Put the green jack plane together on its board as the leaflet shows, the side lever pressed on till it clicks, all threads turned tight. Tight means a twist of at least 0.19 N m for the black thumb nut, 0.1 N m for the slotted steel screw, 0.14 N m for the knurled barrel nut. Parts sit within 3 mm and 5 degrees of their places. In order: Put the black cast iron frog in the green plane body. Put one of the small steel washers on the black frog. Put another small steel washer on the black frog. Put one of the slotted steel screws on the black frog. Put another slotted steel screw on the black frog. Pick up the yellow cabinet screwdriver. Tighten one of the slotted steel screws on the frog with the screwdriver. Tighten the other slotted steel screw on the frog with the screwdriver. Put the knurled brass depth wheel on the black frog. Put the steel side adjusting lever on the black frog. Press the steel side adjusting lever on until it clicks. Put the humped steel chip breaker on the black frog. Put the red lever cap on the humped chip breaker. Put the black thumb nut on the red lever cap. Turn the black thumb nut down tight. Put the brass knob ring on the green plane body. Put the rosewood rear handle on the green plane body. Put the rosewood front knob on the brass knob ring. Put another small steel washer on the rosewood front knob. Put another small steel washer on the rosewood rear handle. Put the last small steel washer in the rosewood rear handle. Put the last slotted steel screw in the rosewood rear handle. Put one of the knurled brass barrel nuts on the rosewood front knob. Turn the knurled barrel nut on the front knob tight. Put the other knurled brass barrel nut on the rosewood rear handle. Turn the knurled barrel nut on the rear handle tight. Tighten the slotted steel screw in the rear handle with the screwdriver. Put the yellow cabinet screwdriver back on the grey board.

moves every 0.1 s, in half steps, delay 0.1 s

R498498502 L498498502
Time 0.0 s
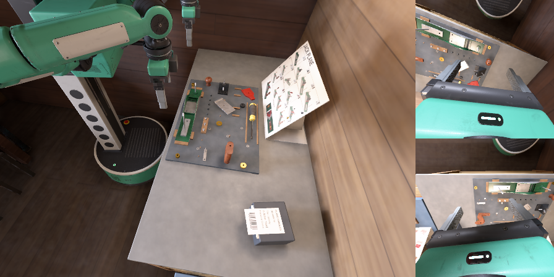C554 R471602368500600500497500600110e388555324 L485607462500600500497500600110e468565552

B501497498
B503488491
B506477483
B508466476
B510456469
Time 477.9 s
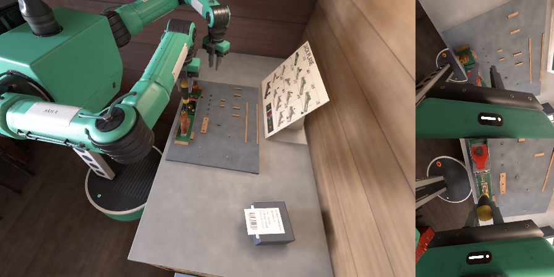C554 R482626400500600501599500486028e459580310 L512634450500600500578500438027e471584533

R496500499500542500500e498488502
R496500499500534500500
R496500499498524500500
R498498500500492500500
R498498498
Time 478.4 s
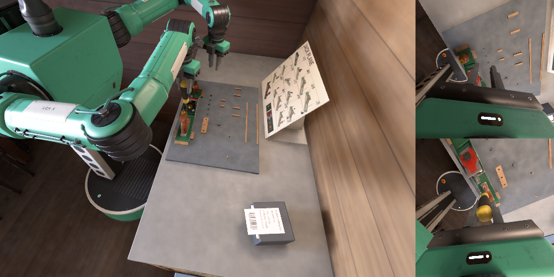C554 R482626400500600500589500454028e458577310 L512634450500600500578500438027e471584533

hold
hold
hold
R496498499500512498500
R494500499498522498500
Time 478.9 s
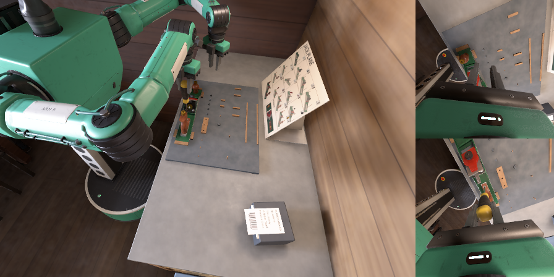C554 R482626400500600501592500460028e458578310 L512634450500600500578500438027e471584533

R494500499500524498500
R496500499500522500500
R498500500500516500500
R498500500500506500500
R498498500500496500500
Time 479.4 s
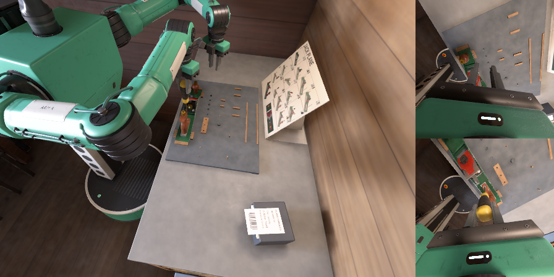C554 R481626400501600501583500445028e458577310 L512634450500600500578500438027e471584533

R498494500500492500500
R496488499500492500500
R497484497
R497488497
hold
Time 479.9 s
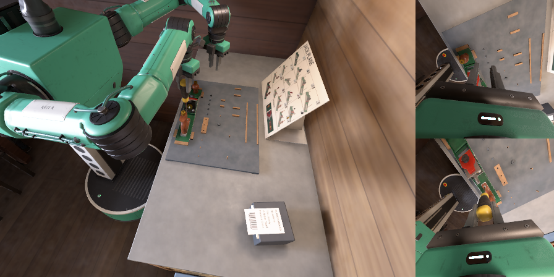C554 R481624400500600500586500449028e458576310 L512634450500600500578500438027e471584533

hold
hold
R509496496 L498498489502504492527
R523494489500496500500 L501496478505508485500
R546488479500490500500 L505492458510516472500
R568484470500486498500 L509490439516524456500
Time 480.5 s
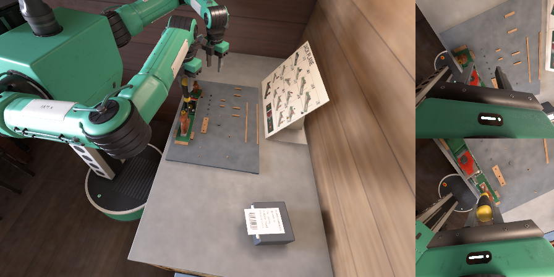C554 R484623400500600500587500450028e458576310 L513634448505600502576497436054e473583531

R590480462500484498500 L513486421521532443500
R608478456500482500500 L514482407523538433500e555462418
R614476455498480500500 L514478399524542429500e556460404
R610476457498480498500 L514476397524542429500e554466393
R596478462498482498500 L511476394524540429500e552474383
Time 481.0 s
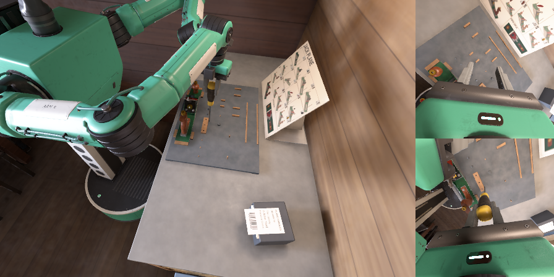C554 R510618390499600500593501465028e459577313 L517630426558581510545479413054e486574512

R581482467500484498500 L508474391524542427500e546480375
R554486477500488498500 L506472391524542427500e537486377
R530490486 L506470391522540429500e527484379
R511494494498498498500 L510472398520538435500e515486393
R500496498 L520478410518532445500e507486413
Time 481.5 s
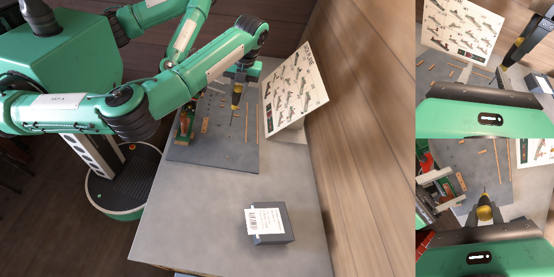C554 R530614383500600500597500476028e461576322 L521623396596526491494487401054e497568479

L536486438512520466500e502494451
L548492468505508485500
L544496487
L532498495
L515498497
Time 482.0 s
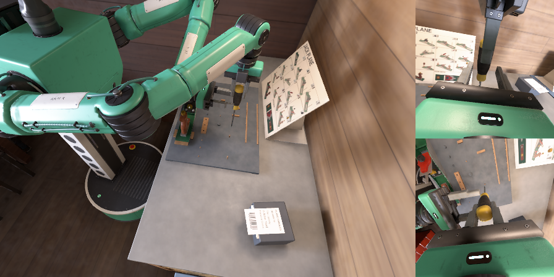C554 R531614382500600500597500477028e461576322 L532621382597501477477501403054e498566467

hold
L498496500
hold
hold
hold
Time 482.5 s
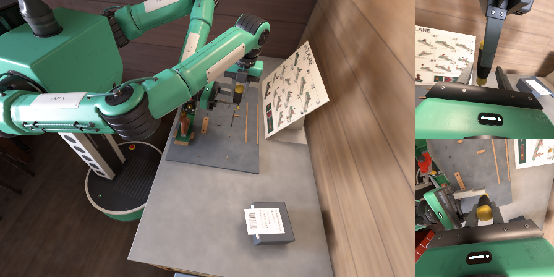C554 R531614382500600500597500477028e461576322 L533620381597501477477501403054e498566468

L498498500500500500460
L498498500500500500460
L496498499500500500460
L495498497500500498468
hold
hold
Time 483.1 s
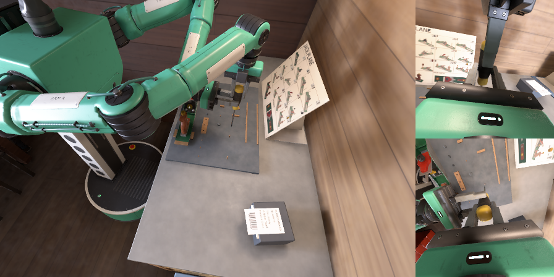C554 R530614382500600499597499477028e461576322 L533620382597501477477501403032e498566468

L495498497500502500500
hold
hold
hold
R498498502502498500522
hold
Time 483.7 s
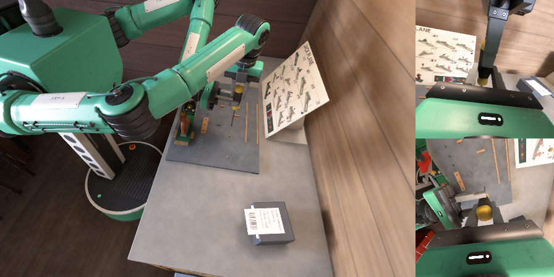C554 R530614382500600499597500476028e461576322 L533621382597501477477501403032e498566468

L497498497
hold
R497492497
R497482497
R496466499
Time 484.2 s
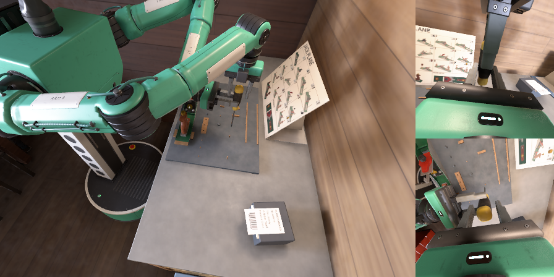C554 R531613382500600500597500477050e461576323 L533621381597501476476501403032e498566468

R494448499
R482440488 L500498502498496502500
R462446467 L505504507494492509500
R440462446e469464426 L515514518488486518500
R423478432e458468403 L527522528481476529500
